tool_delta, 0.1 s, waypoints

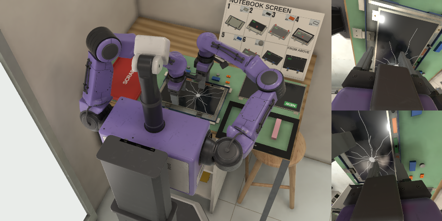R 100 1176 1093, -5 99 -13, 39 14 91, 44. L -12 1176 1024, 3 100 8, 39 -9 92, 71. Base. Camera 1228, -5 78 62, 100 6 0

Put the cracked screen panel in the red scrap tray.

R500503524500500500500 L500498524500500500499 B500500500
